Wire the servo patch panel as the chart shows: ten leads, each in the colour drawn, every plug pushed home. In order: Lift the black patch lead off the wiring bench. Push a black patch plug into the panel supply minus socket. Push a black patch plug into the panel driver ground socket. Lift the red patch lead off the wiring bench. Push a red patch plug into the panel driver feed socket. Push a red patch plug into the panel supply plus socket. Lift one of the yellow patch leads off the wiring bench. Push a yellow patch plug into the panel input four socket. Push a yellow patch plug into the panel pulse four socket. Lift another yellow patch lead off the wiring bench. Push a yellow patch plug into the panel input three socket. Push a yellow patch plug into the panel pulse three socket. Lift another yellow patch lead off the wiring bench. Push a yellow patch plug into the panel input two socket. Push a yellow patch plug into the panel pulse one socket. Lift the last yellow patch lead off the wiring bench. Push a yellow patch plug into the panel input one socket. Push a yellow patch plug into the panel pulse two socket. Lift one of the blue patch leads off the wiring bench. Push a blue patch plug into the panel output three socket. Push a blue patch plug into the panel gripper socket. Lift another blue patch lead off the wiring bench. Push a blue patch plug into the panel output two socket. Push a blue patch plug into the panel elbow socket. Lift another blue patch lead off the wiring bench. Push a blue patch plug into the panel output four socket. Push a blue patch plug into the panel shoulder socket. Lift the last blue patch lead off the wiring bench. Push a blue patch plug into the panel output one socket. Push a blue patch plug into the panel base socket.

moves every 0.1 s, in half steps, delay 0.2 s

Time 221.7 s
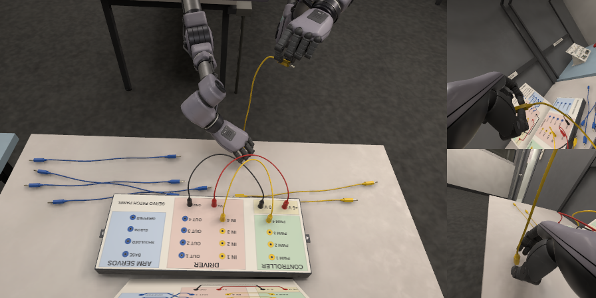C553 R521699404527595517582487444031t515524624i523570626m505570625r487570621l467571609e484656487 L536607393464585461551553568000t515465608i522445610m505455563r488457556l472460550e561640479

hold
R502500502t500501500i500499500m500499500r500498500l500498500 Lt504486494i499517486
R502500504t500506499i500496499m500498499r501494500l501494500 Li499517487
Rt500501500i500498500m500498500r500499500l500499500 Lt503487495i499516487
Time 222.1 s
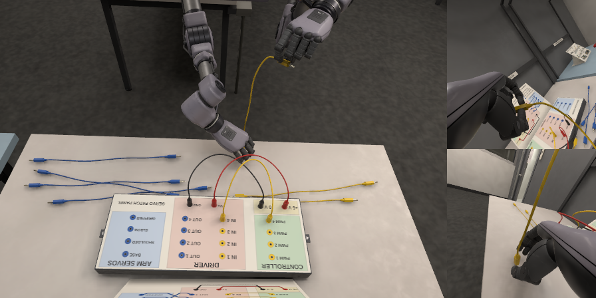C553 R522699404527595517582487444031t515524624i523570626m505570625r487570621l467571609e484656487 L536607393464585461551553568000t515465608i522445610m505455563r488457556l472460550e561640479

R500500502t500503500i500496500m500496500r500498500l501498500
Rt500502500i500496500m500496500r500496500l501496500 Lt503487495i499515488
Rt500503500i500495500m500495500l501496500
Rt500503500i500495500m500495500r500495500l501496500
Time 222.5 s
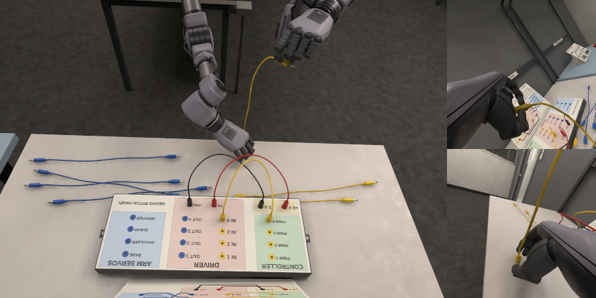C553 R522699405527595517582487444024t515527624i522566625m505567625r487567621l468568609e484657488 L536607393464585461551553568000t515465608i522445609m505455563r488457556l472460550e561640479

Rt500503500i500496500m500495500r500495500l501496500
Rt500503500i500495500m500495500r500495500 Lt503488495
Rt500503500i500495500m500495500r500495500l501496500
Rt500503500i500495500m500495500r500495500l501496500
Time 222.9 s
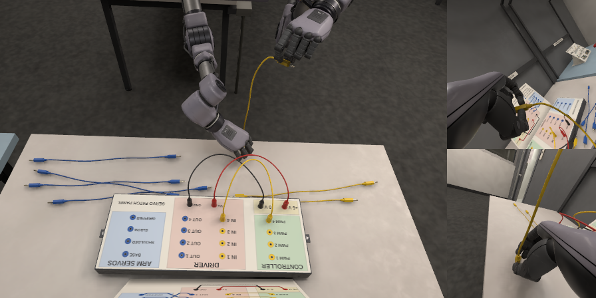C553 R522699405527595517582487444015t515531624i522560625m505561625r488560622l469562609e484657488 L536607393464585461551553568000t515465608i522445609m505455563r488457556l472460550e561640479

Rt500504500i499495500m500495500r500495500l501496500
Rt500499500i500499500m500495500r500495500l501496500
Rt500501500i500498499m500497500r500496500l501496500
Rt501511497i499493498m500499499r500496500l501494500
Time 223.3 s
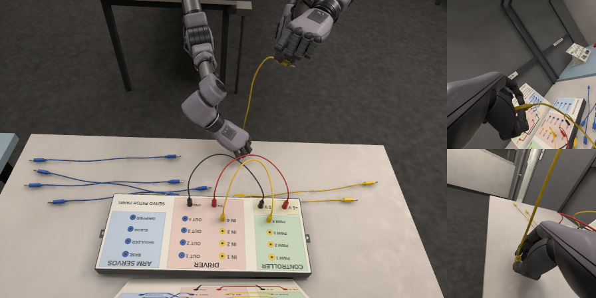C553 R522699405527595517582487444008t515532624i521556626m505555625r489554622l470557609e484657488 L536607393464585461551553568000t515465608i522445609m505455563r488457556l472460550e561640479

Rt502520493i499490496m500498497
Ri499490496m500497497
Rt502518494i499488495m500495497r500498500l500498500
Rt503515495i499486495m500494498
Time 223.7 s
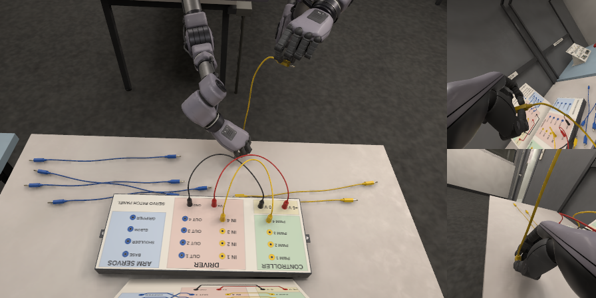C553 R522699405527595517582487444005t514535624i521556626m505555625r489550622l471551609e484657488 L536607393464585461551553568000t515465608i522445609m505455563r488457556l472460550e561640479

hold
hold
hold
R490492498498500498500 L504508500502498502500
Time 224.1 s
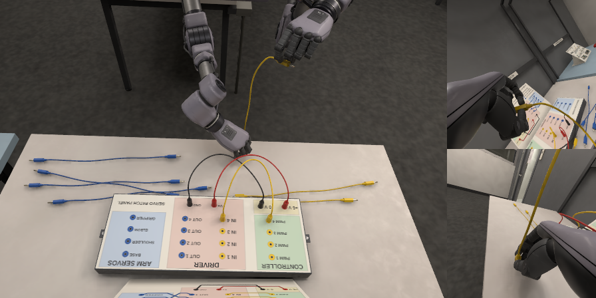C553 R522699405527595517582487444005t515535624i521556626m505554625r489548622l471550609e484657488 L536607393464585461551553568000t515465608i522445609m505455563r488457556l472460550e561640479

R478480494496502496500 L510518502508498504500
R462460488490504496500 L518534502514498508500
R448442484486504494500 L526548502520498512500
R436426488482504494500 L530560506526496514500
